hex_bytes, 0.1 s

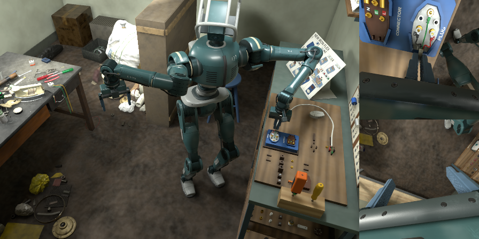R -301 907 1049, 0 100 0, 94 0 35, 110. L 537 1169 1163, 0 100 -1, -95 1 32, 7. Base. Camera 1253, 0 69 72, 100 0 0

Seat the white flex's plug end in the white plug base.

800800800800800800000805802815800800800FF7800800800
